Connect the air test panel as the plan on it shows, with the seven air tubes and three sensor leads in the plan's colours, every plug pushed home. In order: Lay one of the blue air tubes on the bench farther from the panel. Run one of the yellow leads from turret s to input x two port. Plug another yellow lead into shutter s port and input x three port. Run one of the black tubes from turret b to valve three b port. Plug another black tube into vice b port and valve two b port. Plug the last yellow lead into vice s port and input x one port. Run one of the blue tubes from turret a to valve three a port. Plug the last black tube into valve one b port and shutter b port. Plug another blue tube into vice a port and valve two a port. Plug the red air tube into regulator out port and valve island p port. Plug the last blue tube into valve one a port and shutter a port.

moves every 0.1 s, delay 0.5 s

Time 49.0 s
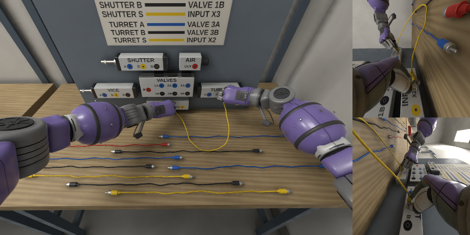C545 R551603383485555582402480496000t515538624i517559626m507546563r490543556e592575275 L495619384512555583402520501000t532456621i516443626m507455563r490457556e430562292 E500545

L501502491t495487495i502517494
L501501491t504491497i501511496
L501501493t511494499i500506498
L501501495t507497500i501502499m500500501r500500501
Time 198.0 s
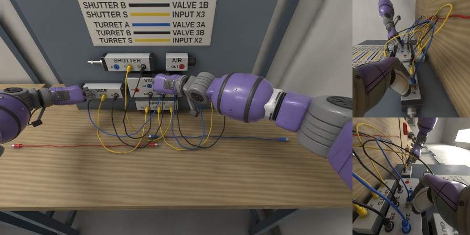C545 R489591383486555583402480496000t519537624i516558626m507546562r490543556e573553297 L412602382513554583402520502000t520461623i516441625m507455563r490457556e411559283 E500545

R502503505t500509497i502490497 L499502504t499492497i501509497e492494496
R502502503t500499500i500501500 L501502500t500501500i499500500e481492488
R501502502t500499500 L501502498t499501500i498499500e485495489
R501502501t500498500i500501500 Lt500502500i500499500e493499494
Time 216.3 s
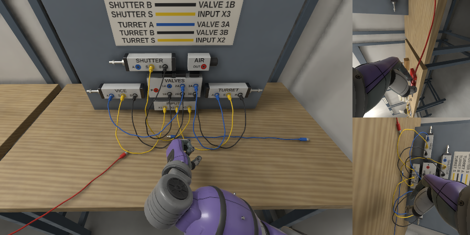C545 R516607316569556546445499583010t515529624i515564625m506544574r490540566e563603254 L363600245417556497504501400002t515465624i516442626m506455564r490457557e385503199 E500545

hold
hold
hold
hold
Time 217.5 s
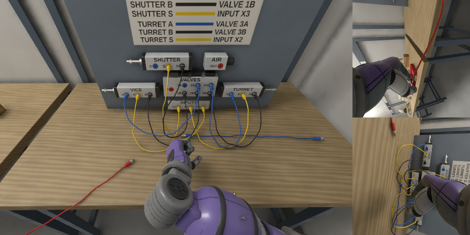C545 R517607316569556546445499583010t515529624i515564625m506544574r490540566e564603254 L363601245417556497504501400002t515465624i516442626m506455564r490457557e386503200 E500545

R478500501500497500500
R472501502500497500500
R465501502500496500500
R461501502500496500500
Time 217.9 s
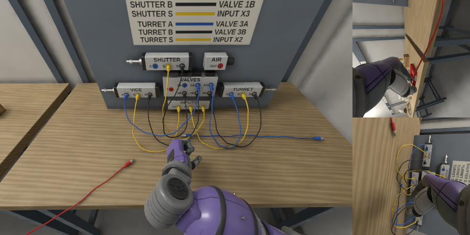C545 R517607316569556546445499583010t515529624i515564625m506544574r490540566e564603254 L363601245417556497504501400002t515465624i516442626m506455564r490457557e386503199 E500545

R456501502500496500500e466496509
R451501503500496500500e465490516
R449501503500495500500e467483524
R449501503500495501500e468477529
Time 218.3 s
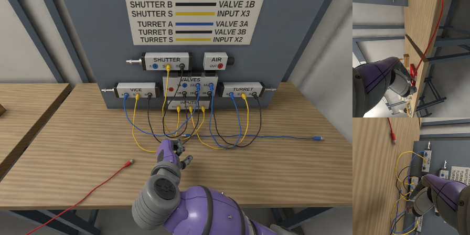C545 R508607317567556549441499581010t515529624i515564625m506544574r490540566e558603255 L363601245417556497504501400002t515465624i516442626m506455564r490457557e386503199 E500545

R449503503500495501500e468473529
R451506503500495501500e468472524
R459513502499495501500e473479514
R469520502499496501500e479490502
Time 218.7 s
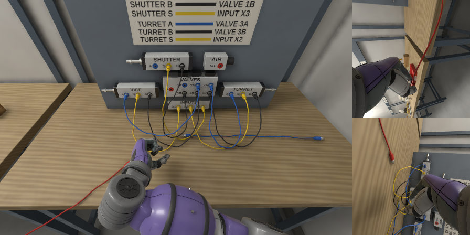C545 R489608318564556553437499578010t515529624i515564625m506544574r490540566e543601259 L363601245417556497504501400002t515465624i516442626m506455564r490457557e386503199 E500545

R481525501500497501500e487499494
R490526500500497501500
R496524500
R499518500
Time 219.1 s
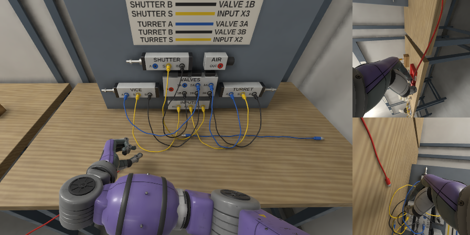C545 R468609319561555557432499573010t515529624i515564625m506544574r490540566e529590270 L363601245417556497504501400002t515465624i516442626m506455564r490457557e386503199 E500545

R500510499
hold
hold
hold
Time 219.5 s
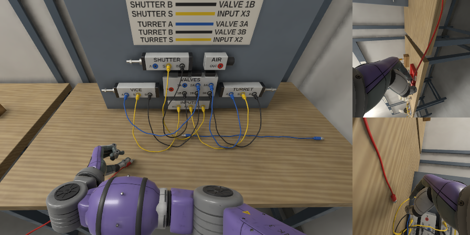C545 R459619320558555560429499570010t515529624i515564625m506544574r490540566e522588269 L363601245417556497504501400002t515465624i516442626m506455564r490457557e386503200 E500545

hold
hold
hold
hold
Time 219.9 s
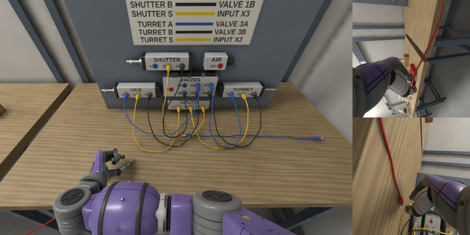C545 R458624320557556560428498570010t515529624i515564625m506544574r490540566e522589268 L363601245417556497504501400002t515465624i516442626m506455564r490457557e386503200 E500545

R500505501
R501511501500499500500
R501513500
R501513500
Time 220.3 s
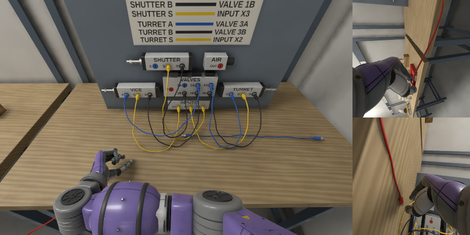C545 R458624320557556560428498570010t515529624i515564625m506544574r490540566e522589268 L363601245417556497504501400002t515465624i516442626m506455564r490457557e386503199 E500545

R500511500
R500508500
R500504500
hold
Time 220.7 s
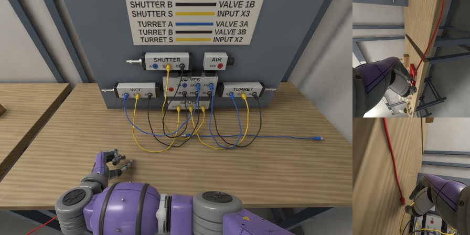C545 R458626320557556560428499569010t515529624i515564625m506544574r490540566e523590267 L363601245417556497504501400002t515465624i516442626m506455564r490457557e386503199 E500545

hold
Rt501503500i500496499
Rt501508499i501491498m500500498r500500498
Rt502513497i502486496m500500497r500500497
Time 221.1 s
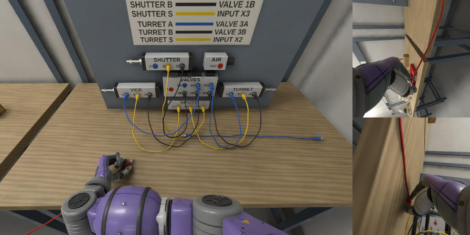C545 R458630320557556561428499569010t515529624i515564625m506544574r490540566e522591266 L363601245417556497504501400002t515465624i516442626m506455564r490457557e386503199 E500545

Rt502513496i502487496m500500497
R500501500t502511496i502488496m500500497r500500497
Rm500500497r500500497
Rm500500497
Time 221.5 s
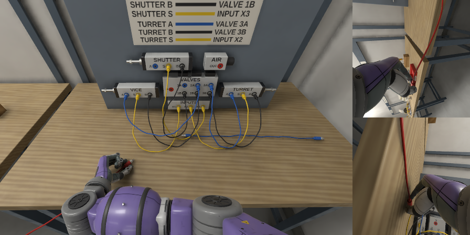C545 R458630320557556561428498569009t514529624i515564625m506544574r490540566e522591266 L363601245417556497504501400002t515465624i516442626m506455564r490457557e386503200 E500545

Rm500500497r500501497
Rm500500497
R500500500 L500500501
R500497500499499500500m500500497r500501498 L500499508
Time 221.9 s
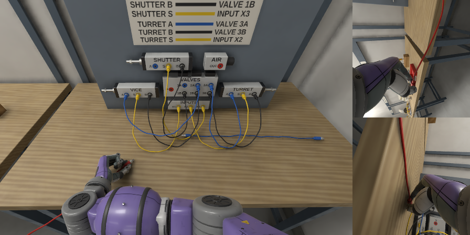C545 R458630320557556561428498569001t515535623i516559624m506544570r490540562e522591266 L363601245417556497504501400002t515465624i516442626m506455564r490457557e386503200 E500545

R500493500 L500499516500501500500
R500489500500498500500t500506498i501493498m500501498r500501498 L500498524
R500487499501497500500t500503500i501497500r500501499 L500497529500501500500
R500484499501496501500r500501500e508497508 L500497535500501500500
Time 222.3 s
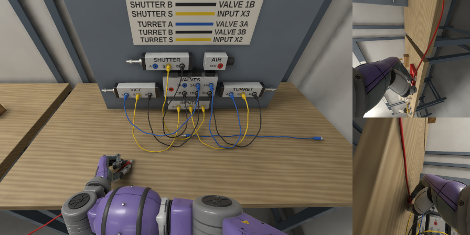C545 R458630320557556561428498569001t515535623i516559624m506544566r490541559e522591266 L363601245417556497504501400002t515465624i516442626m506455564r490457557e386503200 E500545

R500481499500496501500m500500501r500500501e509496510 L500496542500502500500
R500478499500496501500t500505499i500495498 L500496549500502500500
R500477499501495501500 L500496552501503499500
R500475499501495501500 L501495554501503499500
